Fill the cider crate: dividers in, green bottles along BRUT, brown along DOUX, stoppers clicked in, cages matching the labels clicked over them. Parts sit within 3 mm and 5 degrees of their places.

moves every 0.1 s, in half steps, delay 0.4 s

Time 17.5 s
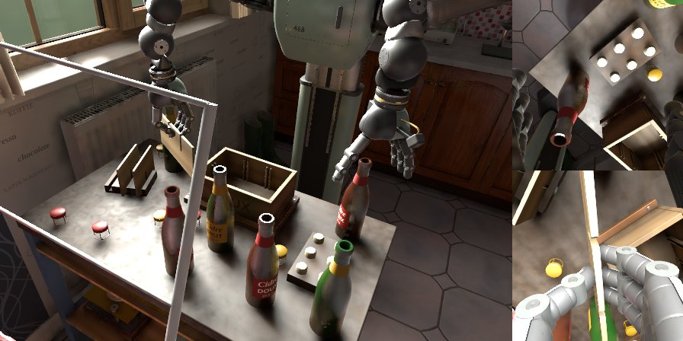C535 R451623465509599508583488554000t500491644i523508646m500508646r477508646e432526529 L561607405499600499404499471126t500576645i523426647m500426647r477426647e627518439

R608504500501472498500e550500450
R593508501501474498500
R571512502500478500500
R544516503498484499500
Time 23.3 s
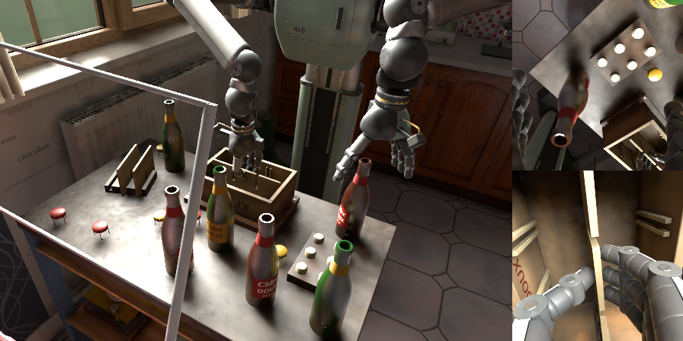C535 R498653463507599512548486587004t500489645i523510647m500510647r477511647e452542503 L562607405499600499404499471126t500576645i523426647m500426647r477426647e627518440

Rt500499500
R499494504
R499480504
R499466504500502500500
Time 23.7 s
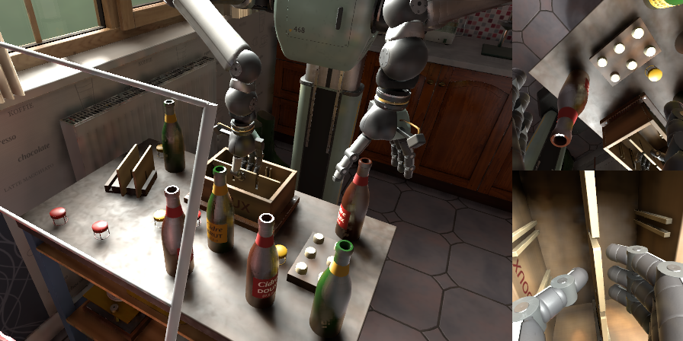C535 R498653463507599512548486587021t500480645i523518647m500518647r477518647e452542503 L562608405499600499404499471126t500576645i523426647m500426647r477426647e627518440

R497466503500506500500
R487472506500510500500
R466474513500518500500
R440472519500526500500
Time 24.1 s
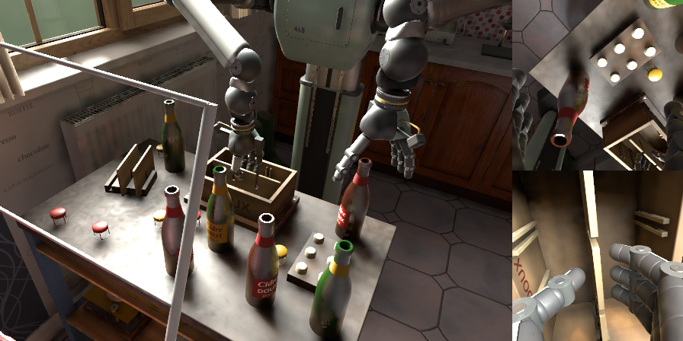C535 R498652463507599512548486587023t500479645i523519647m500519647r477520647e452541504 L562608405499600499404499471126t500576645i523426647m500426647r477426647e627518440

R415472525500532500500
R403474529500536500500
R401476529500538500500
R403476527500536500500e452488564
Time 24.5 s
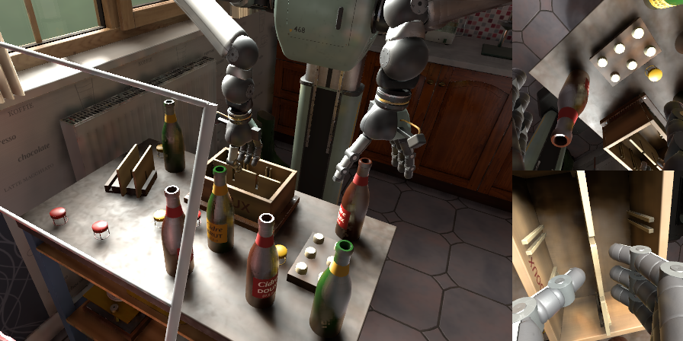C535 R495645464508599512555486583023t500479645i523519647m500519647r477520647e448537507 L562608405499600499404499471126t500576645i523426647m500426647r477426647e627518440

R408476525500536500500
R413478524500538500500
R415480525502538501500
R415482525501536503500
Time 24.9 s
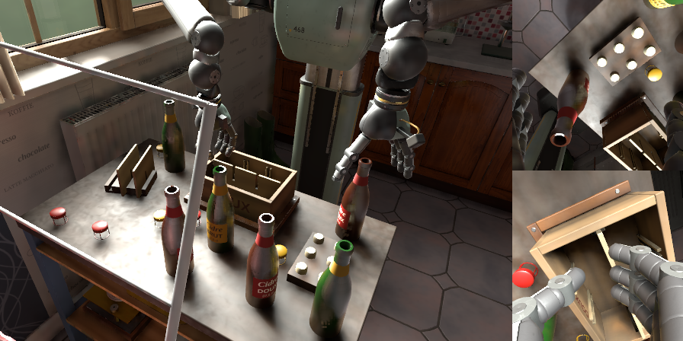C535 R475640469510599509574486565023t500479645i523519647m500519647r477520647e435535521 L561607405499600499404499471126t500576645i523426647m500426647r477426647e627518440

R414490527499536502500
R416498528500538500500e479504548
R418508528500538500500
R420520527499536502500
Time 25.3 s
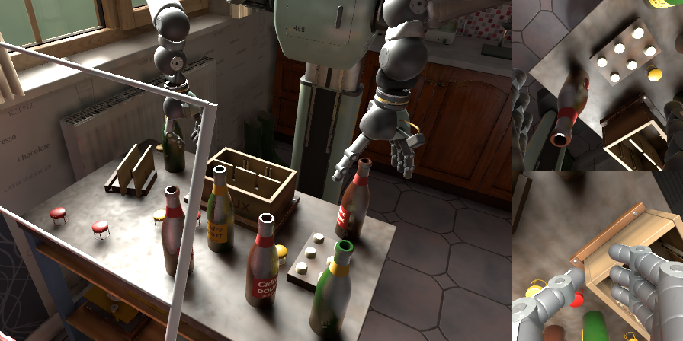C535 R456635474513599506590486542023t500479645i523519647m500519647r477520647e426534535 L561608405499600499404499471126t500576645i523426647m500426647r477426647e627518439

R427534527501534503500
R441540522500530500500
R466538513500524500500
R485530507499518502500
